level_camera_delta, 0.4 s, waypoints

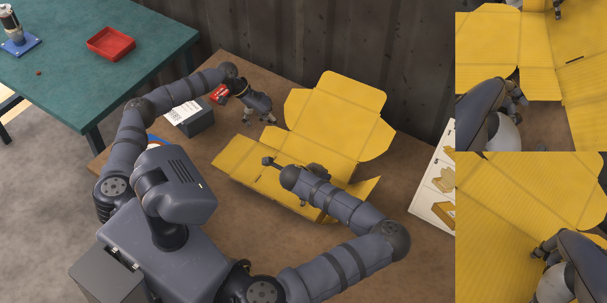R 125 1355 959, 3 100 4, 64 -5 77, 61, tips 5 -10 122, 14 87 128, 7 45 63, -10 42 56, -22 42 51. L -17 1349 1212, 0 100 -8, -95 2 31, 41, tips 15 -8 117, 14 -86 118, 6 -43 74, -10 -40 66, -21 -39 59. Base. Camera 1370, -7 77 64, 100 9 0

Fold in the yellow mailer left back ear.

R502522500498501501485t510513505i502502500m500500500r500499501l501499501 L495489490500516487500t500500500i500500500m500500500r500500500l500500500 B500500500
